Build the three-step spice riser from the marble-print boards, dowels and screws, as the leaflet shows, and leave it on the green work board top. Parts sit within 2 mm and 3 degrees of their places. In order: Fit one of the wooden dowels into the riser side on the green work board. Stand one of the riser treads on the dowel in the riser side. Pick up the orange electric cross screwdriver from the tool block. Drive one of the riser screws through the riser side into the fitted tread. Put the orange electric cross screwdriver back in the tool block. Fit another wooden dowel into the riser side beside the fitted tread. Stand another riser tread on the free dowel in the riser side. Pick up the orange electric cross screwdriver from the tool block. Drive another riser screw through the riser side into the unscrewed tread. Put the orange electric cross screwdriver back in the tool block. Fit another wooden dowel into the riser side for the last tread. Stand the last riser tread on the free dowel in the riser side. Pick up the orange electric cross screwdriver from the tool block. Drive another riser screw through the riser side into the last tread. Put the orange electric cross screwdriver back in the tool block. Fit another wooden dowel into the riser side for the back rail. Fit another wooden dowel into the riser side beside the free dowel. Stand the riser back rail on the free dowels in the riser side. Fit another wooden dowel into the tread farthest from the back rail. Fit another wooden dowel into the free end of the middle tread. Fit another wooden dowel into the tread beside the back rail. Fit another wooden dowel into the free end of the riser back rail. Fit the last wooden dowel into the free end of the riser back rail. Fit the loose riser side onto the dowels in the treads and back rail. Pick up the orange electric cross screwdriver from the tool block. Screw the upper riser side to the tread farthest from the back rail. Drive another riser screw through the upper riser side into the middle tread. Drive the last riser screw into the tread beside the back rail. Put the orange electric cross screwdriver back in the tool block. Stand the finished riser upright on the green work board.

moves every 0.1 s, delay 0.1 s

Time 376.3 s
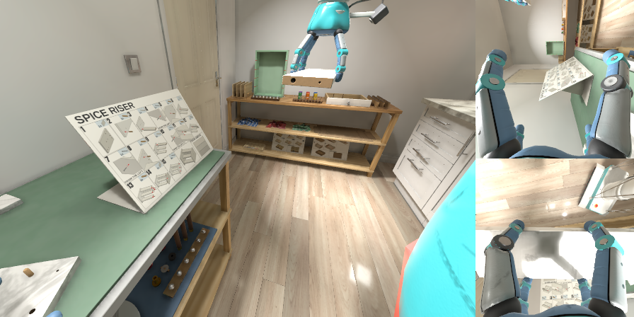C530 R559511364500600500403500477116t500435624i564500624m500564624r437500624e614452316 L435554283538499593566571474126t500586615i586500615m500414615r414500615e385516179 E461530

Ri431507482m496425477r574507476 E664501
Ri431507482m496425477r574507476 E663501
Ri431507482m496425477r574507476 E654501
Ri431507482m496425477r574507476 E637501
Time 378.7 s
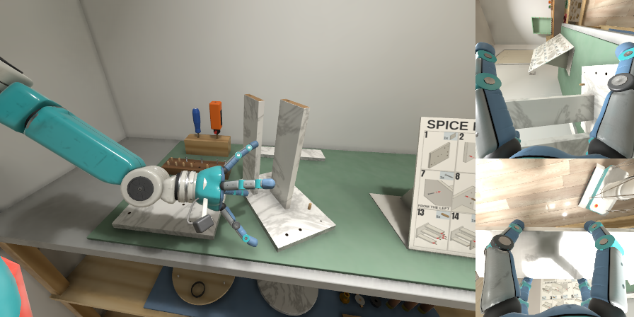C531 R647511206500600500453500588116t500434624i564500624m500564624r437500624e616452140 L510560321598515510497568427126t500596607i596500608m500404608r404500608e401507322 E537530

Ri431508482m495425476r574507475 L476509546499488507500
Ri431508482m495425476r574507475 L481508547500489506500e497489503
Ri431508482m495425476r574507475 L485507544500491506500
Ri431508482m495425476r574507475 L488505540499492505500
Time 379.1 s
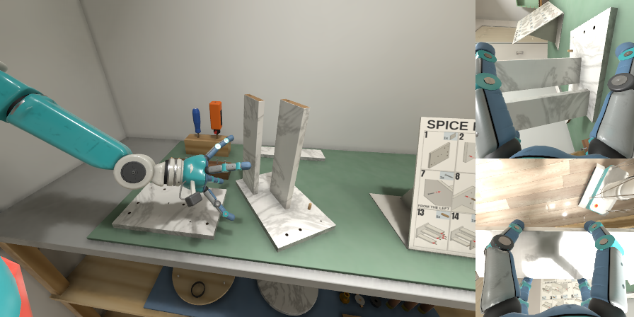C531 R647511206500600500453500588116t500434624i564500624m500564624r437500624e616452140 L499565341593525527503567426126t500596607i596500608m500404608r404500608e396502322 E537530

Ri431508482m495425476r574507475 L490504531499493504500
Ri431508482m495425476r574507475 L493502520500496502500
Ri431508482m495425476r574507475 L497500510501498501500
Ri431508482m495425476r574507475 L499499503
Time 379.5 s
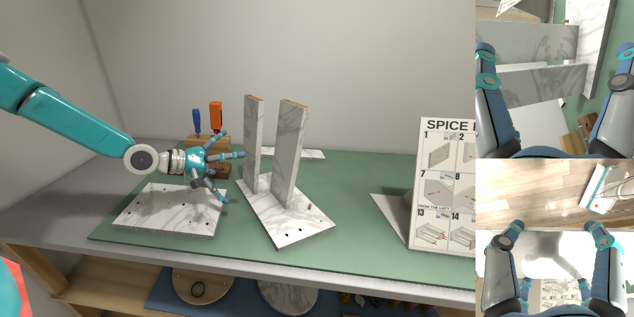C531 R647511206500600500453500588116t500434624i564500624m500564624r437500624e616452140 L495568355589531535506567426126t500596607i596500608m500404608r404500608e397500323 E537530

Ri431508482m495425476r574507475
Ri431508482m495425476r574507475
Ri431508482m495425476r574507475
Rt499542499i431508483m495425477r574507476
Rt499542499i431508483m495425477r574507476
Rt499542499i431508483m495425477r574507476
Ri431508482m495425476r574507475
Ri431508482m495425476r574507475 L501500501500500498500
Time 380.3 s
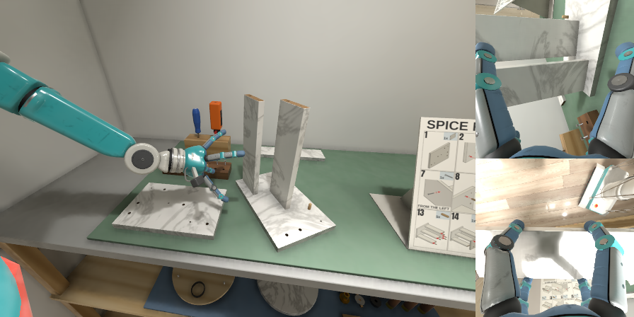C531 R647511206500600500453500588116t500434624i564500624m500564624r437500624e615452140 L494568356588531536506567426126t500596607i596500608m500404608r404500608e397500323 E537530

Ri431508482m495425476r574507475 L504502502501500496500
Rt499541499i431508483m495425477r574507476 L510505505503501492500
Rt499541499i431508483m495425477r574507476 L515508508505501487500
Rt499541499i431508483m495425477r574507476 L518510509506501485500
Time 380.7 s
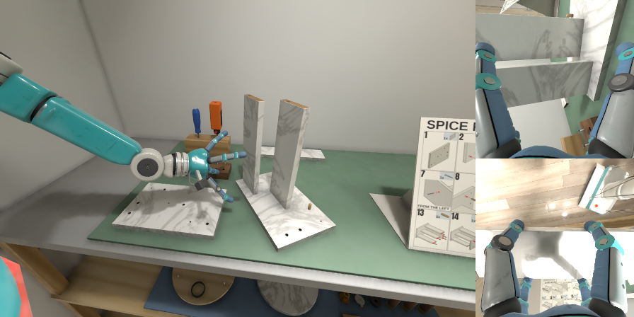C531 R647511206500600500453500588117t500434624i564500624m500564624r437500624e616452140 L498569358591522536512569428126t500596607i596500608m500404608r404500608e400504323 E537530

Rt499541499i431508483m495425477r574507476 L519510508506501486500
Rt499541499i431508483m495425477r574507476 L518506507504501490500
Rt499541499i432508482m495425476r574507475 L517503506502501493500
Rt499541499i432508482m495425476r574507475 L516501506
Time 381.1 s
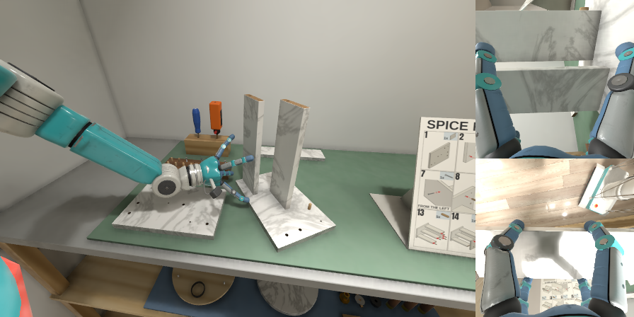C531 R647511206500600500453500588117t500434624i564500624m500564624r437500624e615452140 L506573361594502535524570433126t500596607i596500608m500404608r404500608e412516322 E537530

Rt499541499i432508482m495425476r574507475 L514500505501500499500
Rt499541499i432508482m495425476r574507475 L510499504
Rt499541499i432508482m495425476r574507475 L505499502
Rt499541499i432508482m495425476r574507475 L502499501
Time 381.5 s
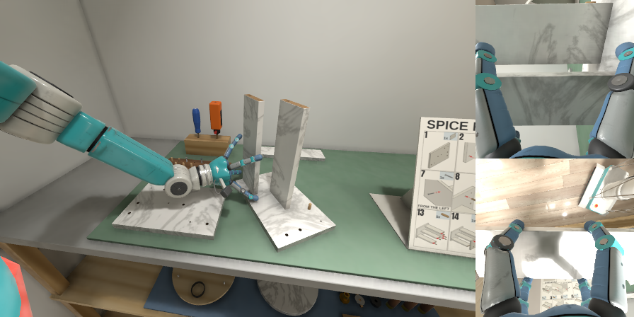C531 R647511206500600500453500588117t500434624i564500624m500564624r437500624e615452140 L511574363594500535525571434126t500596607i596500608m500404608r404500608e419519323 E537530

Rt499541499i432508482m495425476r574507475 L500498500
Rt499541499i432508482m495425476r574507475
Rt499541499i432508482m495425476r574507475 Lt500497502i497500502m500503502r502500501
Rt499541499i432508482m495425476r574507475 Lt500495504i495500503m500506503r505500503
Rt499541499i432508482m495425476r574507475 Lt500495504i495500503m500506503r505500503
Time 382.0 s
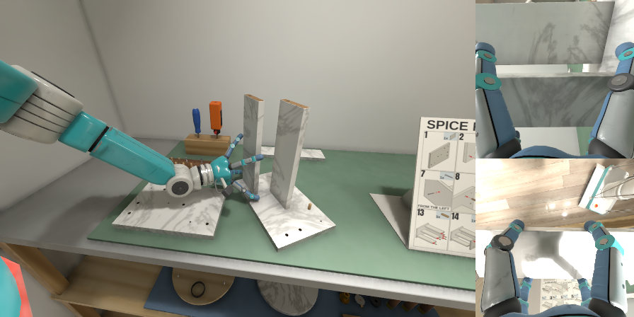C531 R647511206500600500453500588117t500434624i564500624m500564624r437500624e615452140 L512573364594500535525570434126t500595607i596500608m500405608r404500608e419519323 E537530

Rt499541499i432508482m495425476r574507475 Lt500495504i495500503m500505503r505500503
Rt499541499i432509482m495425476r574508475 Lt500496504i495500504m500505504r505500504
Rt499541499i432509482m495425476r574508475 Lt500496504i495500504m500505504r505500504
Rt499541499i432509482m495425476r574508475 Lt500496504i495500504m500505504r505500504
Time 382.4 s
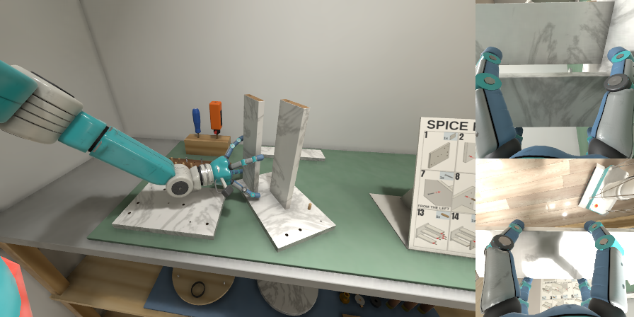C531 R647511206500600500453500588117t500434624i564500624m500564624r437500624e616452140 L512573364594500535525570434126t500589612i589500612m500412613r411500612e419519323 E537530

Rt499541499i432509482m495425476r574508475 Lt500494504i494500504m500505503r506500504
Rt499541499i432509482m495425476r574508475 Lt500493504i494500504m500504503r506500504
Rt499541499i432509482m495425476r574508475 Lt500493504i494500504m500504503r506500504
Rt499541499i432509482m495425476r574508475 Li494500504m500504503r506500504
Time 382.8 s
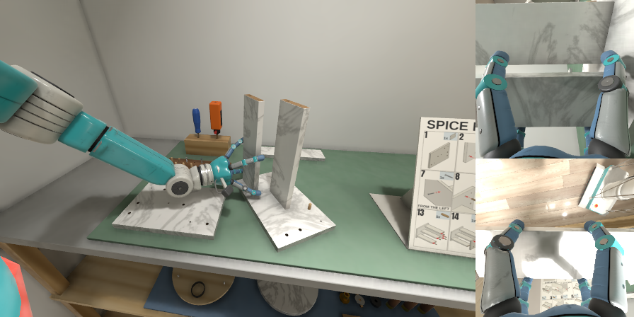C531 R647511206500600500453500588117t500434624i564500624m500564624r437500624e616452140 L512573364594500535525570434126t500583617i583500617m500418617r417500617e419519323 E537530

Rt499541499i432509482m495425476r574508475 Lt500497502i494500503m500505503r506500503
Rt499541499i432509482m495425476r574508475 Lt500497502i494500503m500506503r506500503
Rt499541499i432509482m495425476r574508475 Li494500503m500506503r506500503
Rt499541499i432509482m495425476r574508475 Lt500497502m500505503
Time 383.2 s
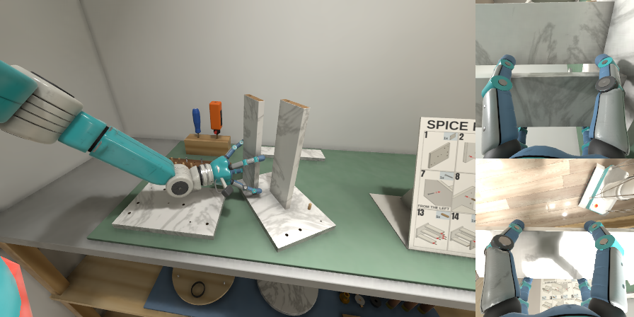C531 R647511206500600500453500588117t500434624i564500624m500564624r437500624e616452140 L512573364594500535525570434126t500578620i576500621m500423621r423500621e419519323 E537530

Rt499541499i432509482m495425476r574508475 Lt500497502i496500502m500504502r504500502
Rt499541499i432509482m495425476r574508475 Lt500496502i496500501m500499500r504500501
Rt499541499i432509482m495425476r574508475 L500499499t500496501i494500500r506500500
Rt499541499i432509482m495425476r574508475 Lt500495501m500498499r505500500
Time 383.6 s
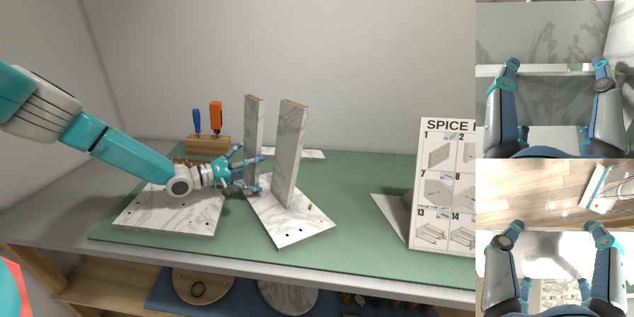C531 R647511206500600500453500588117t500434624i564500624m500564624r437500624e616452140 L512573364594500535525570434126t500574622i572500623m500426622r428500623e419519323 E537530

Rt499541499i432509482m495425476r574508475 Lt500496500i496500499r501500500
Rt499541499i432509482m495425476r574508475 Lt500495500i501500500r498500500
Rt499541499i432509482m495425476r574508475 Lt500496500i501500500
Rt499541499i432509482m495425476r574508475 Lt500496502i491500502m500509504r510500503
Rt499540499i432509482m495425476r574508475 Lt500476504i460500500m500540506r541500502
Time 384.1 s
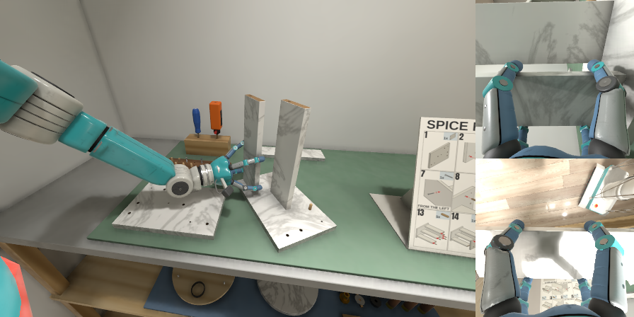C531 R647511206500600500453500588117t500434624i564500624m500564624r437500624e615452140 L512573363594500535525571434126t500568623i568500623m500424622r430500623e419519323 E537530

Rt499540499i432509482m495425476r574508475 Lt500456500i435500488m500568498r566500491
Rt499540499i432509482m495425476r574508475 Lt500447494i428500477m500576487r575500480
Rt499540499i432509482m495425476r574508475 Lm500573487
Rt499540499i432509482m495425476r574508475 Lr573500479
Rt499540499i432509482m495425476r574508475 Li430501476r573501479
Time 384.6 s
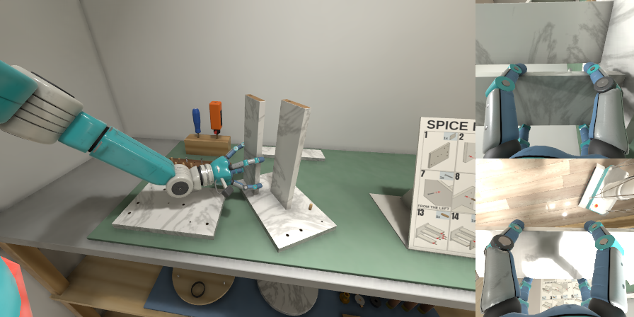C531 R647511206500600500453500588117t500434624i564500624m500564624r437500624e615452140 L512574363594500535525570433117t500563625i561500624m500433624r435500624e419519323 E537530

Rt499540499i432509483m495425476r574508475 Li430501476r573501479
Rt499540499i432509483m495425476r574508475
Rt499540499i432509483m495425476r574508475
Rt499540499i432509483m495425476r574508475 L499496499i430501476m500572487r574501479
Rt499540499i432509483m495425476r574508475 L499493499i430501476r574502479
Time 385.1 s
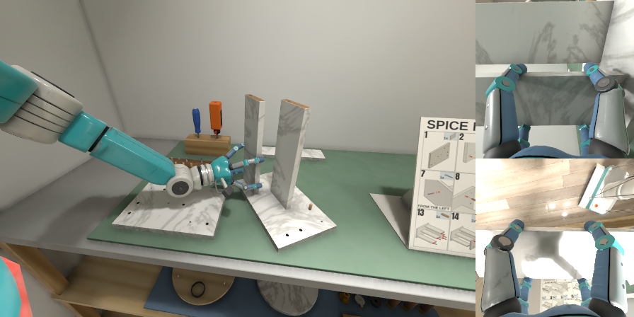C531 R647511206500600500453500588117t500434624i564500624m500564624r437500624e615452140 L512573364594500535525570433117t500563624i561500624m500433624r435500624e419519323 E537530

Rt499540499i432509483m495425476r574508475 L501490496500504500500i430502476r574502479
Rt499540499i432509483m495425476r574508475 L503487492500509499500i430502476r574502479
Rt499540499i432509483m495425476r574508475 L507488485500516499500i430502476r574502479
Rt499540499i432509483m495425476r574508475 L509491481500521499500i430502476m500571487r574502479
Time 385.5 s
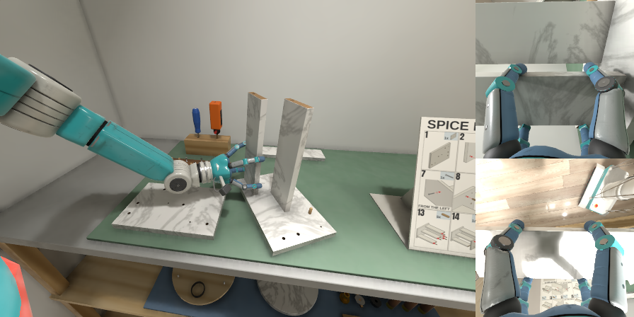C531 R647511206500600500453500588117t500434624i564500624m500564624r437500624e615452140 L512571361596501527518571432117t500563624i561500624m500433624r435500624e418516324 E537530

Rt499540499i432509483m495425476r574508475 L509496480499522498500i430502476r574502479
Rt499540499i432509483m495425476r574508475 L508500483499519498500i430502476r574503479
Rt499540499i432509483m495425476r574508475 L505503488498513499500i430503476r574503479
Rt499540499i432509483m495425476r574508475 L502505493498506499500i430503476r574503479
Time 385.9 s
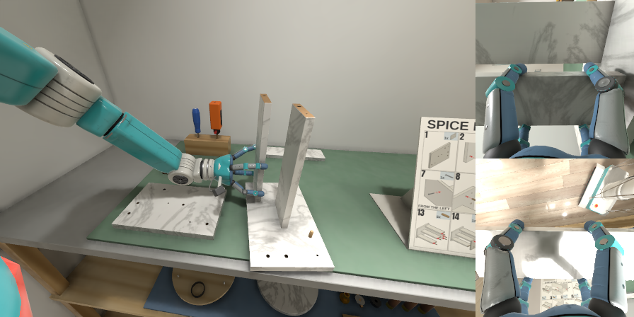C531 R647511206500600500453500588117t500434624i564500624m500564624r437500624e615452140 L516572353600501497497572430117t500563624i561500624m500433624r435500624e426513328 E537530

Rt499540499i432509483m495425476r574508475 L500505496i430503476r574503479
Rt499540499i432509483m495425476r574508475 L499503498i430503476r574503479
Rt499540499i432509483m495425476r574508475 Li430503476r574503479
Rt499540499i432509483m495425476r574508475 Li430503476r574504479
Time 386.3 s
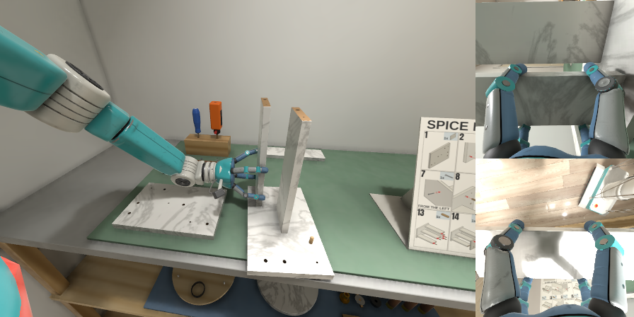C531 R647511206500600500453500588117t500434624i564500624m500564624r437500624e615452140 L517573352600500494496570429117t500563624i561500624m500433624r435500624e430515327 E537530

Rt499540499i432509483m495425476r574508475 Li430504476m499570488r574504478
Rt499540499i432509483m495425476r574508475 Li430504476m499570488r574504478
Rt499540499i432509483m495425476r574508475 L499497499500500500500i430504476m499570488r574504478
Rt499540499i432509483m495425476r574508475 Li430504476m499570488r574504478
Rt499540499i432509483m495425476r574508475 Li429504476m499570488r574504478
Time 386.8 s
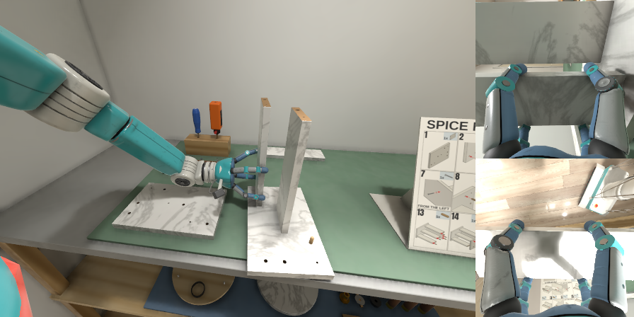C531 R647511206500600500453500588117t500434624i564500624m500564624r437500624e615452140 L517573352600500494496570429117t500563624i561500624m500433624r435500624e429515327 E537530

Rt499540499i432509483m495425476r574508475 L500497500i429504476m499569489r574504478
Rt499540499i432509483m495425476r574508475 L499497499i429504476m499569489r574504478
Rt499540499i432509483m495425476r574508475 Li429504476m499569489r574504478
Rt499540499i432509483m495425476r574508475 Li429504476m499569489r574504478
Rt499540499i432509483m495425476r574508475 L500497499i429504476m499569489r574505478
Rt499540499i432509483m495425476r574508475 Li429505476m499569489r574505478
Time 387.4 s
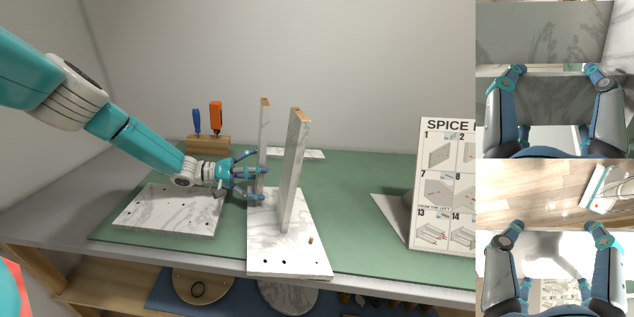C531 R647511206500600500453500588117t500434624i564500624m500564624r437500624e615452140 L517573352600500494496570429117t500563624i561500624m500433624r435500624e429515327 E537530

Rt499540499i432509483m495425476r574508475 L500498499t500471501i456503496m499540502r546503498
Rt499540499i432509483m495425476r574508475 Lt500497500i496500501m500504501r504500501
Rt499540499i432509483m495425476r574508475 Lt500501500i501500500m500499500r499500500
Rt499540499i432509483m495425476r574508475 Lt500502500i502500500m500498500r498500500
Rt499540499i432509483m495425476r574508475 Lt500502501i502500501m500498500r498500501
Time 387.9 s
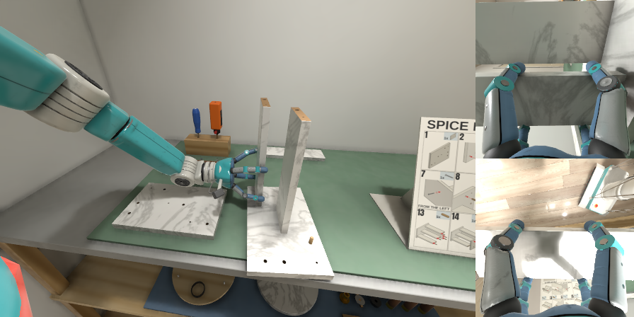C531 R647511206500600500453500588117t500434624i564500624m500564624r437500624e615452140 L517573352600500494496570429124t500567623i564500624m500430623r432500623e429515327 E537530

Rt499540499i432509483m495425476r574508475 Lt500507500i507500500m500494498r494500499
Rt499540499i432509483m495425476r574508475 Lt500516493i518500493m500484490r484500492
Rt499540499i432510483m495425476r574508475 Lt500520488i522500489m500478485r479500487
Rt499540499i432510483m495425476r574508475 Lt500514490i515500491m500485489r486500491
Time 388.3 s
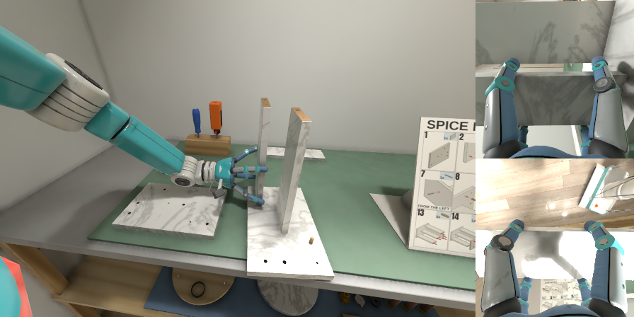C531 R647511206500600500453500588117t500434624i564500624m500564624r437500624e615452140 L517573352600500494496570429126t500578621i575500621m500420619r422500620e429515327 E537530

Rt499540499i432510483m495425476r574508475 Lt500505497i507500496m500496497r495500497
Rt499540499i432510483m495425476r574508475 Lt500499501i501500499m500504503r501500501
Rt499539499i432510483m495425476r574508475
Rt499539499i432510483m495425476r574508475
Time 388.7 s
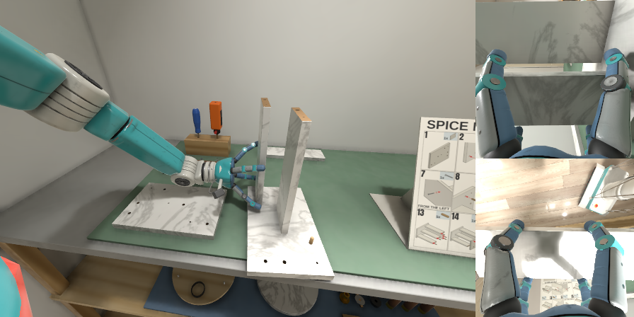C531 R647511206500600500453500588117t500434624i564500624m500564624r437500624e616452140 L517573352600500494496570429126t500587615i586500615m500412613r413500614e429515327 E537530

Rt499539499i432510483m495425476r574508475 Lt500499500
Rt499540499i432510483m495425476r574508475
Rt499540500i432510483m495425476r574508475
Rt499539500i432510483m495425476r574508475 L498500500
Rt499539499i432510483m495425476r574508475 L493501500
Rt499539499i432510483m495425476r574508475 L486500500
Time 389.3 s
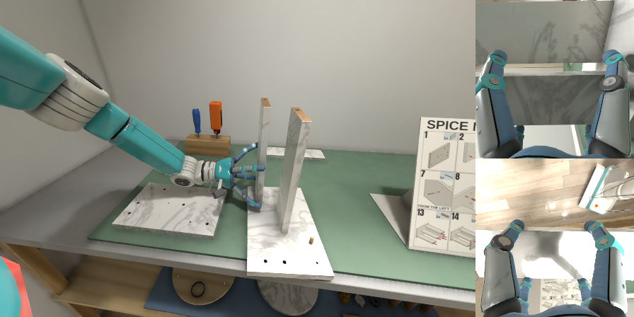C531 R647511206500600500453500588117t500434624i564500624m500564624r437500624e615452140 L516573352600500494496570429126t500586615i586500615m500414615r414500615e429515327 E537530

Rt499539500i432510483m495425476r574508475 L477497501
Rt499539500i432510483m495425476r574508475 L472494501
Rt499539500i432510483m495425476r574508475 L471492501
Rt499539500i432510483m495425476r574508475 L474486501
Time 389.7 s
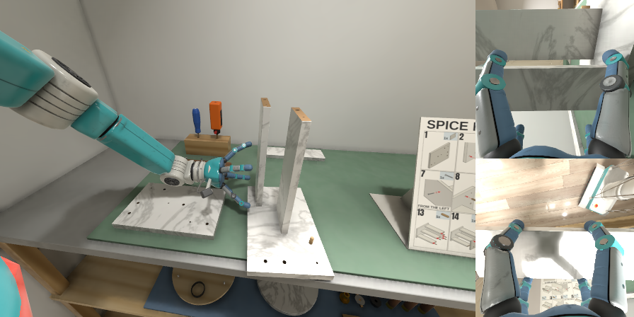C531 R647511206500600500453500588117t500434624i564500624m500564624r437500624e615452140 L508573352600500494496570429126t500586615i586500615m500414615r414500615e423513327 E537530

Rt499539500i432510483m495425476r574508475 L480477500
Rt499539500i432510483m495425476r574508475 L486470500
Rt499539500i432510483m495425476r574509475 L493466500
Rt499539500i432510483m495425476r574509475 L498468500
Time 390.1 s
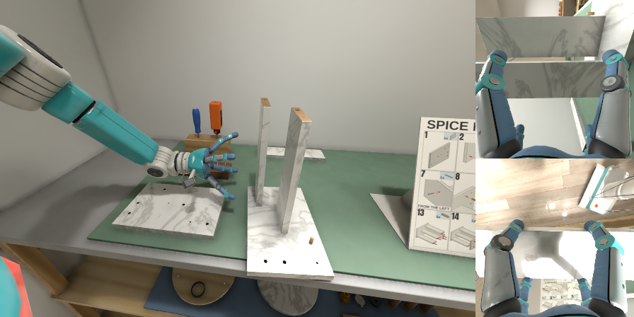C531 R647511206500600500453500588117t500434624i564500624m500564624r437500624e616452140 L499564353600500494496570429126t500586615i586500615m500414615r414500615e413505329 E537530

Rt499539500i432510483m495425476r574509475 L500476500
Rt499539500i432510483m495425476r574509475 L500487500e498490503
Rt499539500i432510483m495425476r574509475
Rt499539500i432510483m495425476r574509475
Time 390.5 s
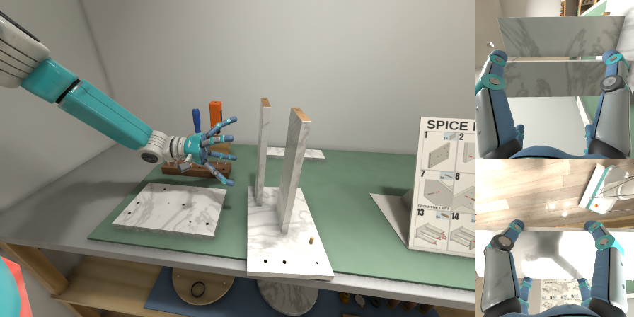C531 R647511206500600500453500588117t500434624i564500624m500564624r437500624e616452140 L499554353600500494496570429126t500586615i586500615m500414615r414500615e409497330 E537530

Rt499539500i432510483m495425476r574509475 L499499499
Rt499539500i432510483m495425476r574509475
Rt499539500i432510483m495425476r574509475 B500500502
Rt499539500i432510483m495425476r574509475 B500500507
Rt499539500i432510483m495425476r574509475 B499500517
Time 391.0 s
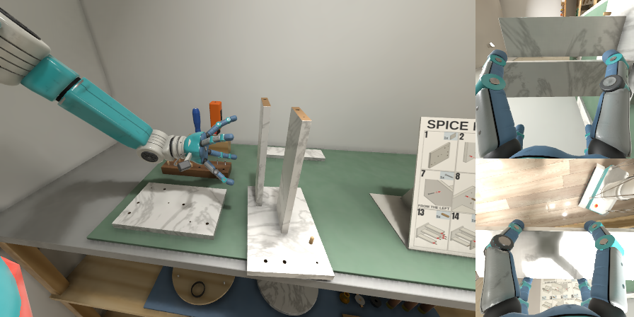C531 R647511206500600500453500588117t500434624i564500624m500564624r437500624e616452140 L499554353600500494496570429126t500586615i586500615m500414615r414500615e409497330 E537530

Rt499539500i432510483m495425476r574509475 B498500528
R498497499t499539500i432510483m495425476r574509475 B497501537
R499498500t499539500i432510483m495425476r574509475 L498498499 B497502543
Rt499539500i432510483m495425476r574509475 B497503552
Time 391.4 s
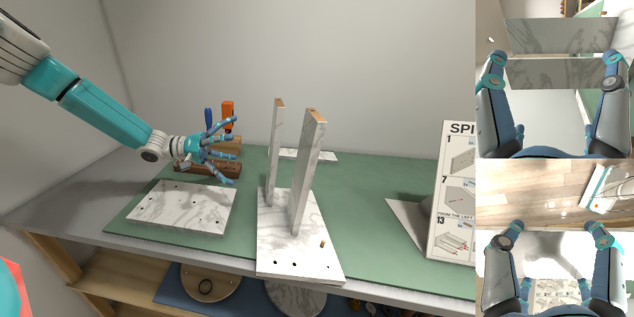C531 R647510206500600500453500588117t500434624i564500624m500564624r437500624e616452140 L499554353600500494496570429126t500586615i586500615m500414615r414500615e409497331 E536530

R500498502t499539500i432510483m495425476r574509475 B497504560
Rt499539500i432510483m495425476r574509475 L499499500 B496505568
Rt499539500i432510483m495425476r574509475 L498499500 B495507573
R500498500t499539500i432510483m495425476r574509475 L499499500 B495509578
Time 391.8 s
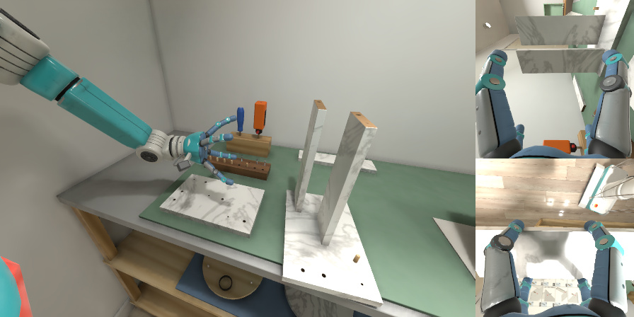C531 R647510206500600500453500588117t500434624i564500624m500564624r437500624e616452140 L498554353600500494496570429126t500586615i586500615m500414615r414500615e409497330 E536530

Rt499539500i432510483m495425476r574509475 B495510583
Rt499539500i432510483m495425476r574509475 B494512586
Rt499539500i432510483m495425476r574509475 B493514587
R499498499t499539500i432510483m495425476r574509475 B493516586
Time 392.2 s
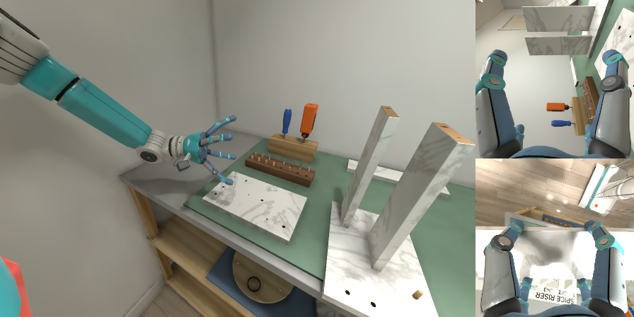C531 R647510207500600500453500588117t500434624i564500624m500564624r437500624e616452140 L498554353600500494496570429126t500586615i586500615m500414615r414500615e409497330 E537530

Rt499539500i432510483m495425476r574509475 B493519586
Rt499539500i432510483m495425476r574509475 L499499501 B493521585
Rt499539500i432510483m495425476r574509475 B494523584
Rt499539500i432510483m495425476r574509475 B495525582
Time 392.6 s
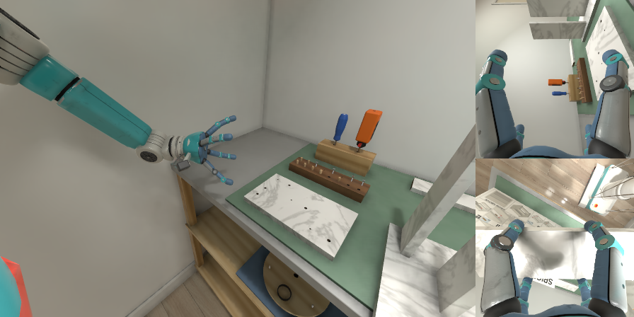C531 R647510207500600500453500588117t500434624i564500624m500564624r437500624e616452140 L498554353600500494496570429126t500586615i586500615m500414615r414500615e409497330 E537530

Rt499539500i432510483m495425476r574509475 B497528575
Rt499539500i432510483m495425476r574509475 B498529571
Rt499539500i432510483m495425476r574509475 B499531565
Rt499539500i432510483m495425476r574509475 B501532556
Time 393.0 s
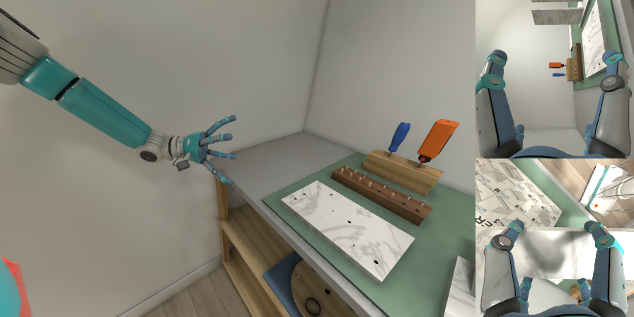C531 R647510207500600500453500588117t500434624i564500624m500564624r437500624e616452141 L498554353600500494496570429126t500586615i586500615m500414615r414500615e409497330 E537530

Rt499539500i432510483m495425476r574509475 B503534546
Rt499539500i432510483m495425476r574509475 L500500501 B503535530
R500498499t499539500i432510483m495425476r574509475 L501500500 B503536512
R499498495t499539500i432510483m495425476r574509475 L502497498 B503536505
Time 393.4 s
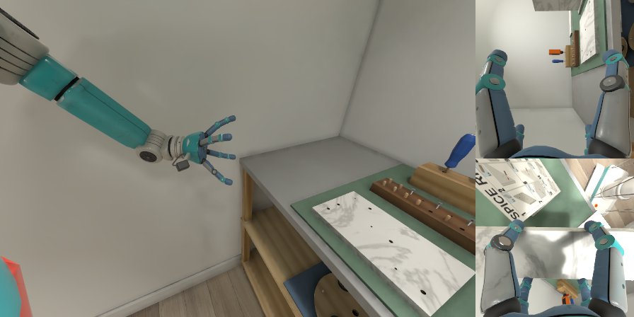C531 R647510207500600500452500588117t500434624i564500624m500564624r437500624e616452140 L498554353600500494496570429126t500586615i586500615m500414615r414500615e409496330 E537530

R498498496t499539500i432510483m495425476r574509475
Rt499539500i432510483m495425476r574509475
Rt499539500i432510483m495425476r574509475 L500499500
Rt499539500i432510483m495425476r574509475
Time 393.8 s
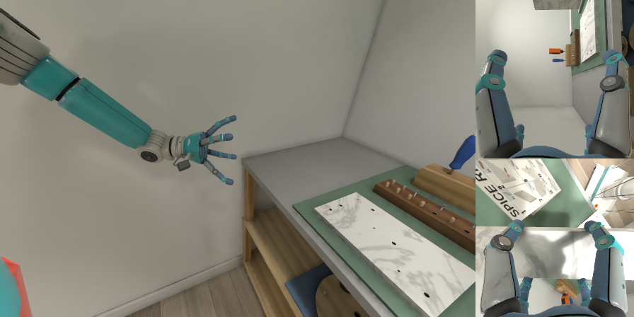C531 R647510206500600500453500588117t500434624i564500624m500564624r437500624e616452140 L498554353600500494496570429126t500586615i586500615m500414615r414500615e409497331 E537530

Rt499539500i432510483m495425476r574509475
Rt499539500i432510483m495425476r574509475
Rt499539500i432510483m495425476r574509475
Rt499539500i432510483m495425476r574509475
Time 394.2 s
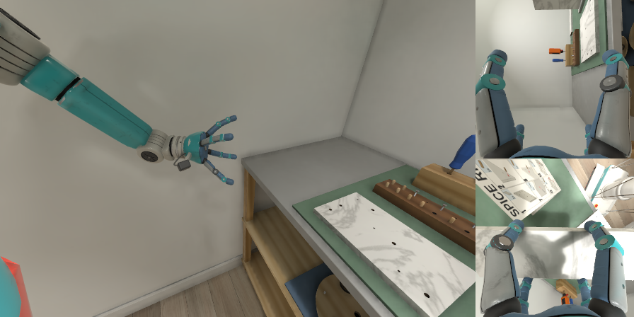C531 R647510206500600500453500588117t500434624i564500624m500564624r437500624e616452140 L499554353600500494496570429126t500586615i586500615m500414615r414500615e409497330 E537530

Rt499539500i432510483m495425476r574509475
Rt499539500i432510483m495425476r574509475 B500500500
Rt499539500i432510483m495425476r574509475 E491501
Rt499539500i432510483m495425476r574509475 E472502
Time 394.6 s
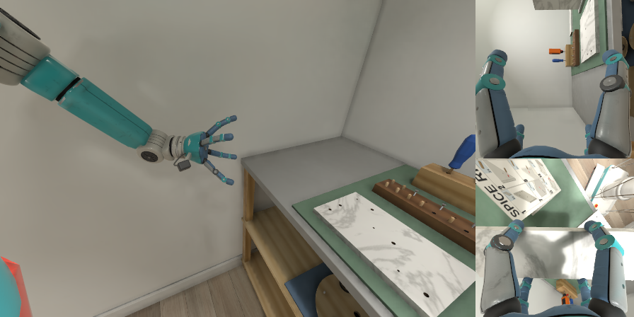C531 R647511206500600500453500588117t500434624i564500624m500564624r437500624e615452140 L499554353600500494496570429126t500586615i586500615m500414615r414500615e409497330 E536530

Rt499539500i432510483m495425476r574509475 E443504
R500498499t499539500i432510483m495425476r574509475 L502499500 E413506
R500498499t499539500i432510483m495425476r574509475 E385508
Rt499539500i432510483m495425476r574509475 E362509
